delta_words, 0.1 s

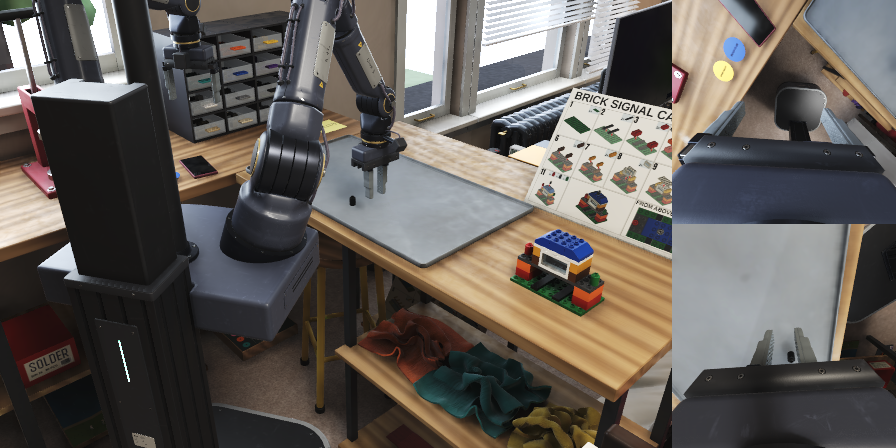R 78 632 1321, 0 100 0, -77 0 -64, 29. L -360 431 1465, 0 100 0, 96 0 -29, 110. Base. Camera 700, -1 48 88, 100 3 0

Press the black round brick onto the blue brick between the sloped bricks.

R left 36 down 9 away 34 tipaway 0 L right 0 tipaway 0 B500500500
